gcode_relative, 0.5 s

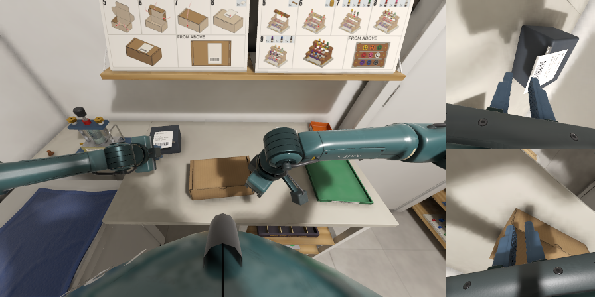R 369 -105 117, 22 2 -98, -73 67 -15, 14. L 531 242 85, 72 -6 -69, 70 11 71, 24. Base. Head 0 46. Camera 110 0 540, 70 0 -72, 0 -100 0

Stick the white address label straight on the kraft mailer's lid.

T2 G91 G1 X36.4 Y4.5 Z1.2 A0.3 B0.0 C-0.8 S24.4
